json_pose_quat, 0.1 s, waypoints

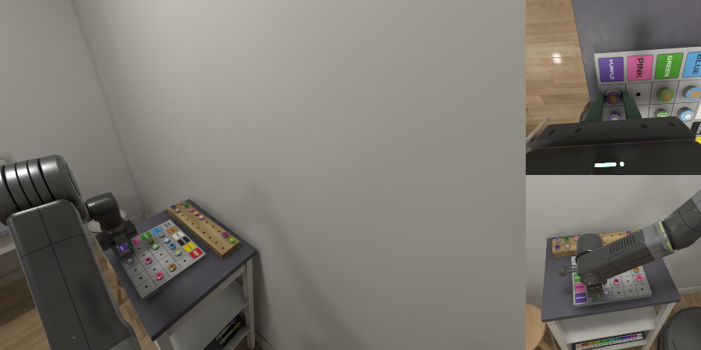R 650 -142 33, 0 0 -100, 1 -100 0, 35. Camera -107 -68 685, 58 -65 -49, -75 -67 0
{"arm": {"position": [0.650, -0.142, 0.033], "rotation": [0.002, -1.000, -0.005, 0.002], "gripper": 0.035}}

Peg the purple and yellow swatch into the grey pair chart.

{"arm": {"position": [0.650, -0.141, 0.041], "rotation": [0.000, -1.000, 0.000, 0.000]}}
